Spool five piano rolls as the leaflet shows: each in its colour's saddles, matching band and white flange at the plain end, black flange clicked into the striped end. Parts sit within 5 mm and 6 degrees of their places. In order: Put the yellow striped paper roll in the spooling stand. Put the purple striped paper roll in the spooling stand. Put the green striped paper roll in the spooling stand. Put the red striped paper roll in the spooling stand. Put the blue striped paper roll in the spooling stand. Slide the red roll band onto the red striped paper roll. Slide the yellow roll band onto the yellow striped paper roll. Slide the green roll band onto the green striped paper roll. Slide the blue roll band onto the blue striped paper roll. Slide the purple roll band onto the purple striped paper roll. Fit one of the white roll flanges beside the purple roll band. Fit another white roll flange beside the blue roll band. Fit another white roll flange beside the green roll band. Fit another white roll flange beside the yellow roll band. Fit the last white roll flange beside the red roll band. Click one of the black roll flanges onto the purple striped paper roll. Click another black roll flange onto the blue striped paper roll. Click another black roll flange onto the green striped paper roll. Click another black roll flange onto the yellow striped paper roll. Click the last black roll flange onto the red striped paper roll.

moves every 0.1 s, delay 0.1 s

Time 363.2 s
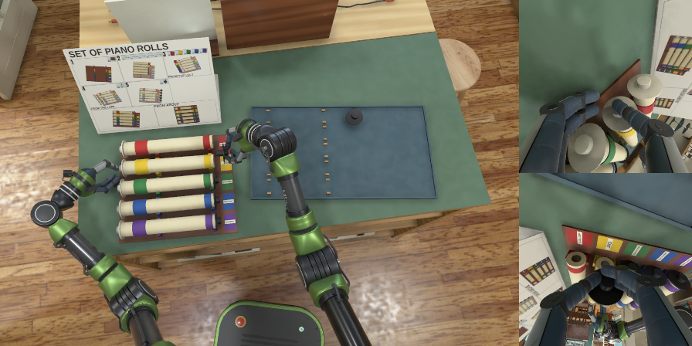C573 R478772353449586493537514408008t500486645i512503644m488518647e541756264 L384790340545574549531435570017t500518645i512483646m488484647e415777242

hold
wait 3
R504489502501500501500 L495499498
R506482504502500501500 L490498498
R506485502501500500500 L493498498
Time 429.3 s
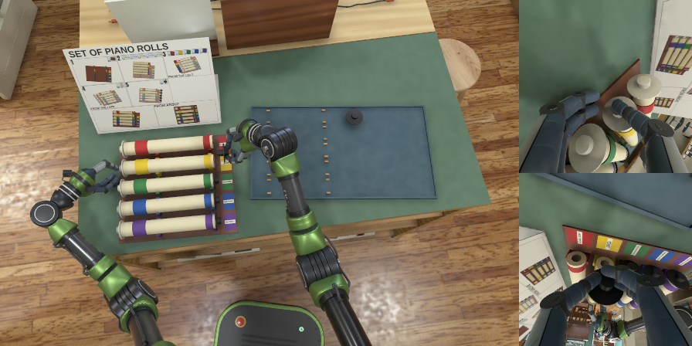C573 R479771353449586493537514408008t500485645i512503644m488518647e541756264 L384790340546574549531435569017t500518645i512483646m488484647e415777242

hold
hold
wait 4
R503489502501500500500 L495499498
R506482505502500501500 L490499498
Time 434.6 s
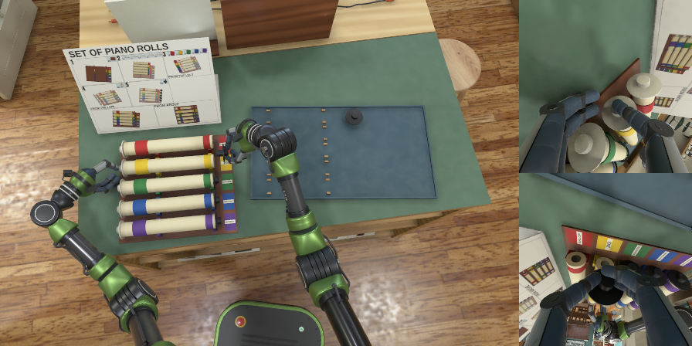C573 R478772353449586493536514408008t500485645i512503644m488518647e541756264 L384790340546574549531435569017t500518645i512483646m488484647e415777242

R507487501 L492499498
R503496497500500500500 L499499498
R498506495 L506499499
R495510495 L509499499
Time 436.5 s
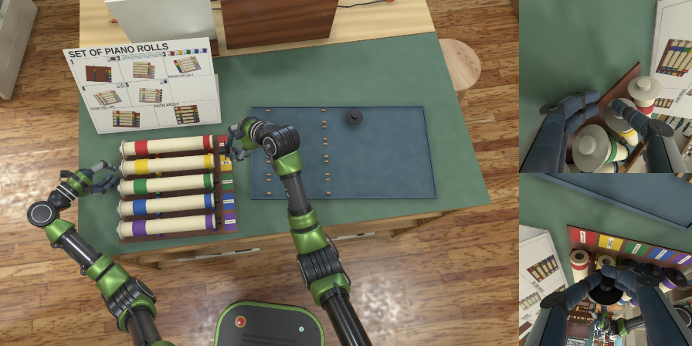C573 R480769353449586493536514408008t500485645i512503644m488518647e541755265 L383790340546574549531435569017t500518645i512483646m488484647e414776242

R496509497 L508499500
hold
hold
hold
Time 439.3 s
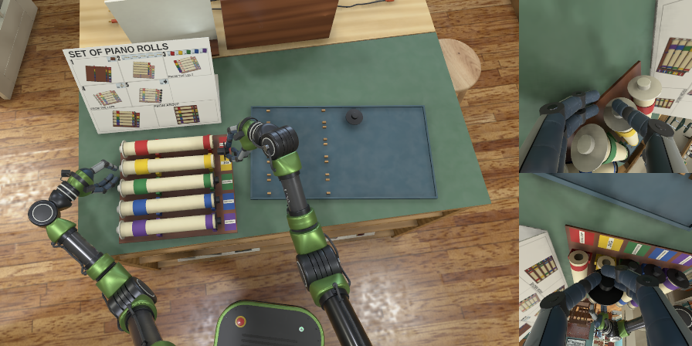C573 R480769354449586494536515408008t500485645i512503644m488518647e541755265 L382790340545575549532435569017t500518645i512483646m488484647e414776242

R498506495499500499500 L506499499
R495511495 L509499500
R495509497 L508499499
hold
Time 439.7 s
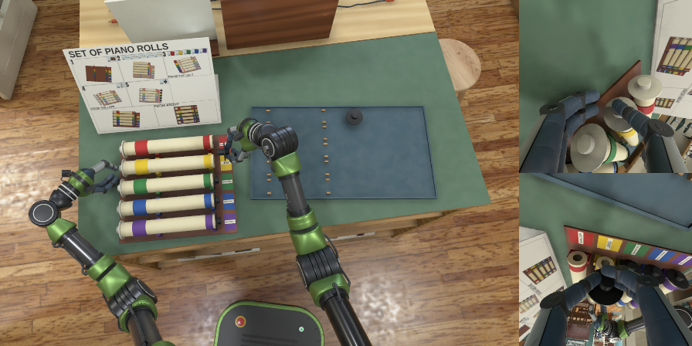C573 R479770353449586493536514408008t500485645i512503644m488518647e541756264 L383790340545575549532436570017t500518645i512483646m488484647e414777242

hold
hold
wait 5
R504490502501499501500 L494498499
R506483504502499501500 L490498498
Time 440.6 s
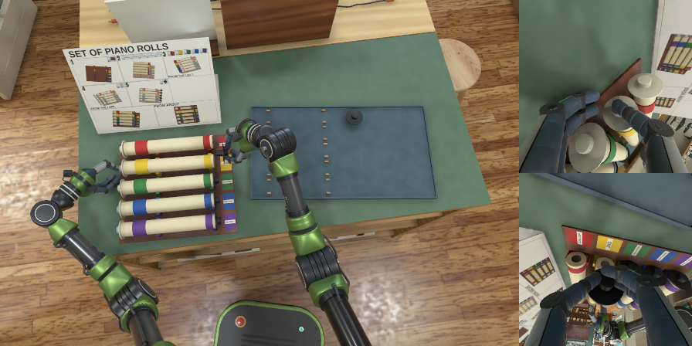C573 R478771353449586493536514408008t500485645i512503644m488518647e541756264 L384790340545575549532436570017t500518645i512483646m488484647e415777242

R507486502 L492498498
R504496497499500500500 L500499499
R500507494 L506499500
R496512495 L509499500
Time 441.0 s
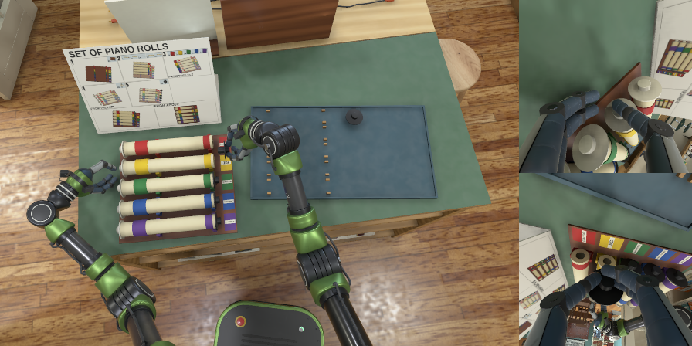C573 R480768354449586494537515408008t500485645i512503644m488518647e541755265 L382790340546575549532435570017t500518645i512483646m488484647e414776242

R496510496 L508499499
L505499499
hold
hold
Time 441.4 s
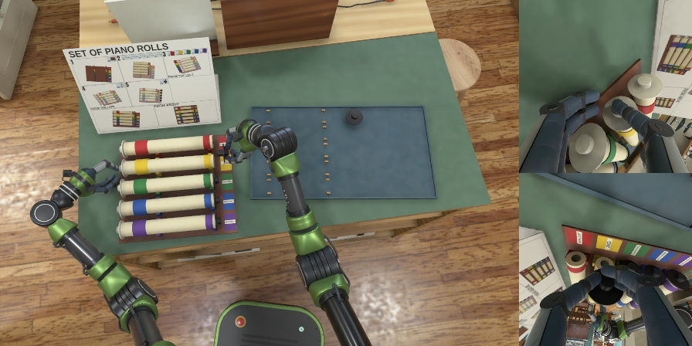C573 R478771353449586492537514408008t500485645i512503644m488518647e541756264 L384790340545575549532436570017t500518645i512483646m488484647e415777242

R501499499
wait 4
R504491502501500501500 L495499498
R507484504502500501500 L490499498
R507487502 L492498498
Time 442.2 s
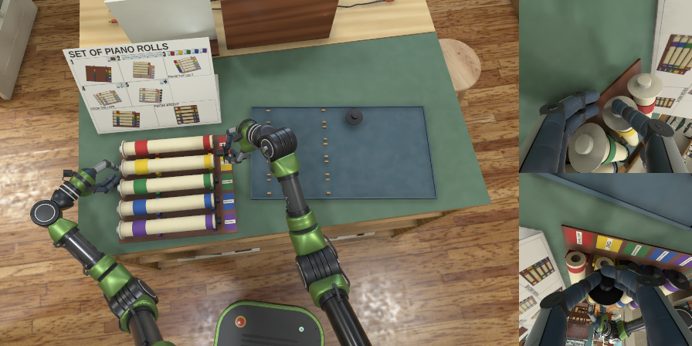C573 R479770353449586493537514408008t500485645i512503644m488518647e541755265 L383790340545575549532436570017t500518645i512483646m488484647e414776242

R503496497500500500500 L499499499
R498506495499500499500 L506499499
R495510495 L510499500501499500500
R496509497
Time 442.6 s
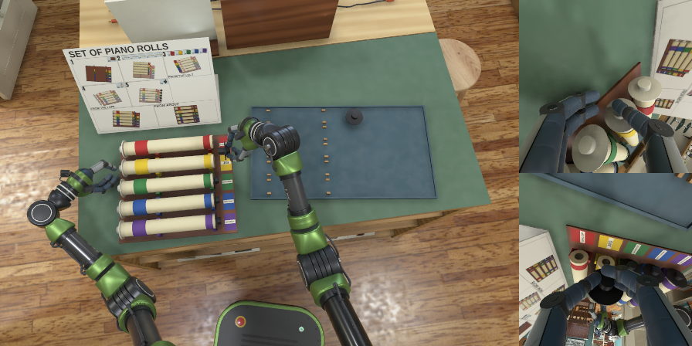C573 R479769353449586493537515408008t500485645i512503644m488518647e541756264 L383790340545575549532435569017t500518645i512483646m488484647e414777242

hold
L503498499500500500500
hold
hold
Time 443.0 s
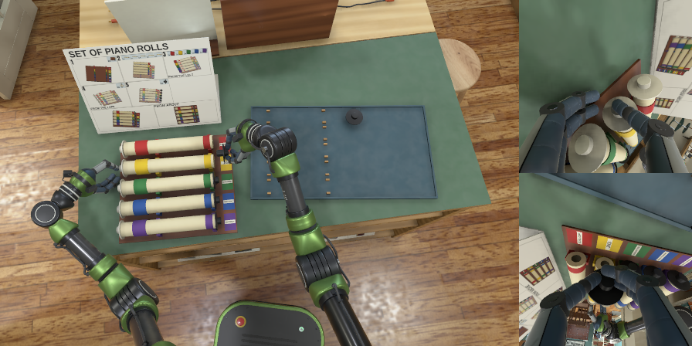C573 R478771353449586493537514408008t500485645i512503644m488518647e541756264 L384790340545574549531435569017t500518645i512483646m488484647e415777242

hold
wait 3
R505491502501500501500 L494498498
R508485504502500501500 L489498498
R507487502501500501500 L492498498
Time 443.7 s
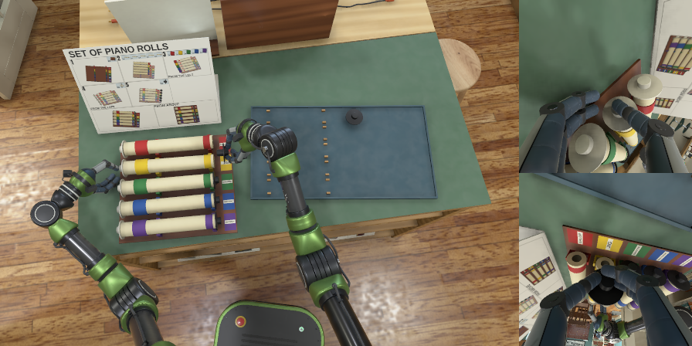C573 R479770353449586493537515408008t500485645i512503644m488518647e541756264 L383790340545574549531435570017t500518645i512483646m488484647e415777242

R503496497499500500500 L500499499
R498505494 L506499499
R495510495 L509499499
R495509496 L508499499
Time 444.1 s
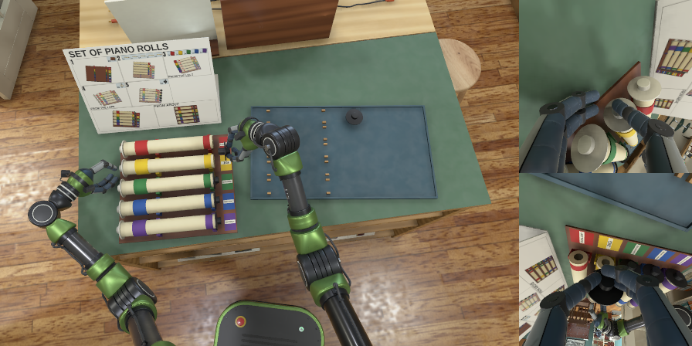C573 R480769353449586493537514408008t500485645i512503644m488518647e541755265 L383790340545574549531435569017t500518645i512483646m488484647e414777242

hold
hold
hold
hold
hold
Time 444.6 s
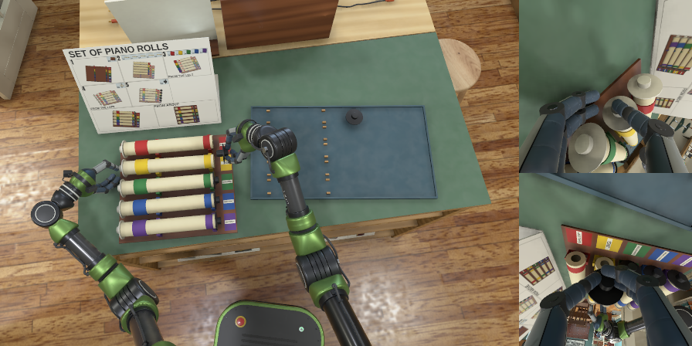C573 R478772353449586493537514408008t500485645i512503644m488518647e541756264 L384790340545574549531435570017t500518645i512483646m488484647e415777242

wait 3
R504490502501500500500 L494498499
R506483505502500501500 L490498498
R506486502501500500500 L492498498
R504496497499500500500 L500499499
R500506495 L506499499
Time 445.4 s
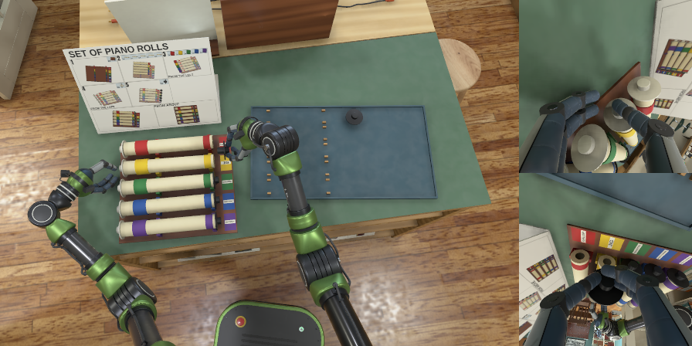C573 R479768354449586494536515408008t500485645i512503644m488518647e541755265 L382790340545574549531435569017t500518645i512483646m488484647e414776242

R497511495 L509499500
R496510497 L508499499
hold
hold
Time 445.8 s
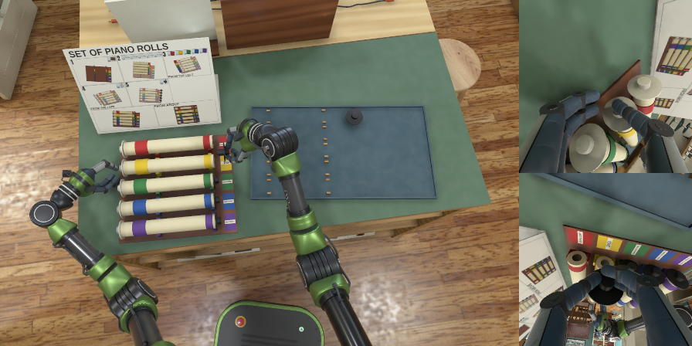C573 R479771353449586493536514408008t500485645i512503644m488518647e541756264 L384790340545574549531435570017t500518645i512483646m488484647e415777242

hold
hold
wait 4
R504491502501500500500 L494499499
R507484504502500501500 L490499498
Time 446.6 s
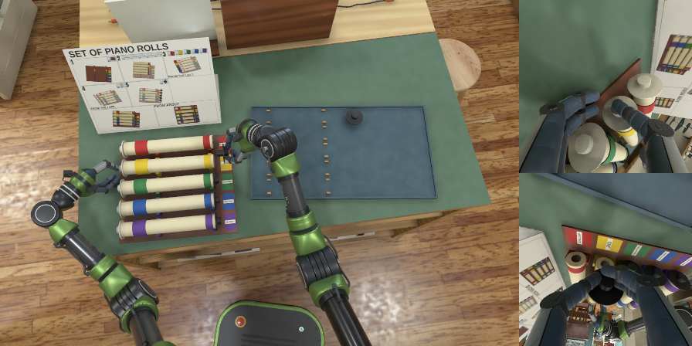C573 R478772353449586493536514408008t500485645i512503644m488518647e541756264 L384790340545574549531435570017t500518645i512483646m488484647e415777242

R507487502501500500500 L492498499
R503496497499500500500 L500498499
R498506495 L506499499
R495510495499500499500 L509499499
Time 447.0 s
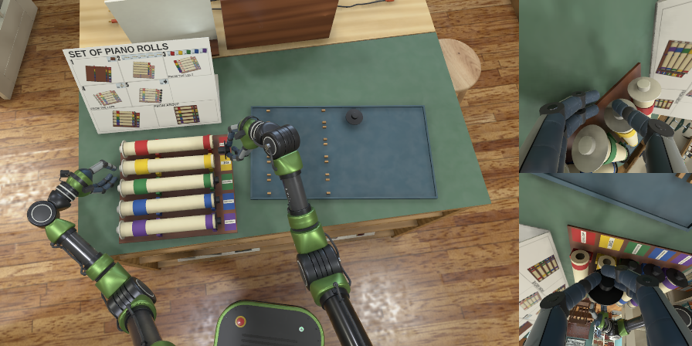C573 R480768354449586494536515408008t500485645i512503644m488518647e541755265 L382790340545574549531435569017t500518645i512483646m488484647e414776242

R496509496 L508499499
hold
hold
R501500499
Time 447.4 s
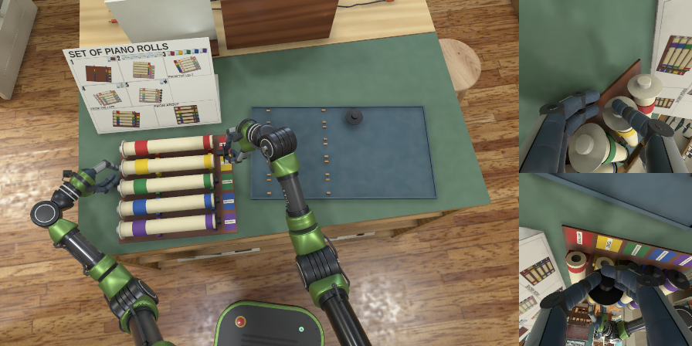C573 R478771353450586493537514408008t500485645i512503644m488518647e541756264 L384790340545574549531435570017t500518645i512483646m488484647e415777242

hold
hold
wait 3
R505490502501500501500 L494498499
R508484504 L490498498
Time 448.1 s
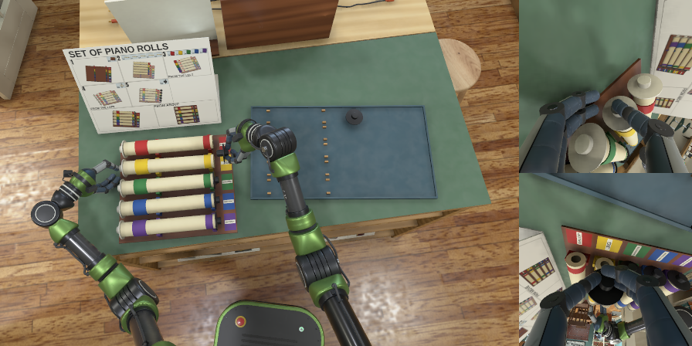C573 R478772353450586493537514408008t500485645i512503644m488518647e541756264 L384790340545574549531435570017t500518645i512483646m488484647e415777242

R507487502 L492498498
R503496497 L500499498
R498506495499500500500 L506499499
R495510495 L509499500
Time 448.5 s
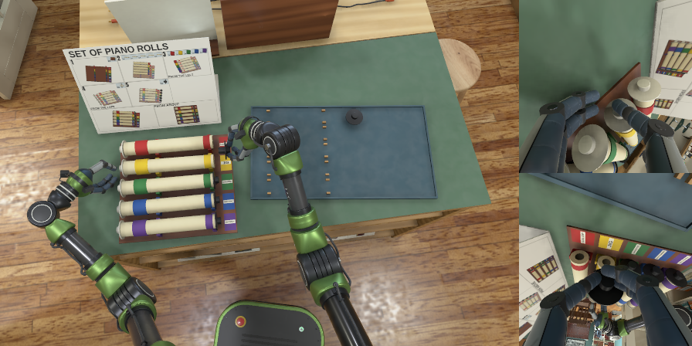C573 R480769354449586493536515408008t500485645i512503644m488518647e541755265 L382790340545574549531435569017t500518645i512483646m488484647e414776242

R495509497 L508499500
hold
hold
hold
